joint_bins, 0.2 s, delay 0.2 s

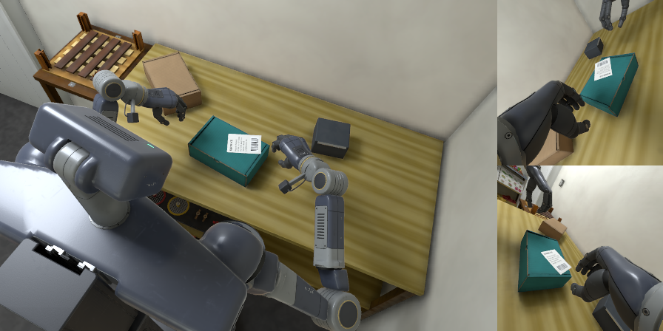R joints 75 59 -75 107 94 -56 -30, 486 -179 169, 26 35 -90, 59 68 44, 26, tips 15 27 124, 21 68 125, 4 69 125, -12 68 122, -28 70 109. L joints 33 35 -20 114 52 -104 -23, 462 174 166, 14 -13 -98, -71 68 -19, 30, tips 15 -22 124, 21 -67 125, 4 -67 125, -12 -68 121, -28 -72 109. Torso joints 545. Base. Camera -114 -290 1053, 50 17 -85, 42 -91 7

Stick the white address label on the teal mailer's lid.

111 122 140 101 148 121 95 67 127 121 130 128 131 129 128 130 129 128 128 128 128 128 128 122 131 124 121 123 132 130 44 128 125 128 128 130 128 128 130 128 128 130 128 128 131 128 128 128 128 128
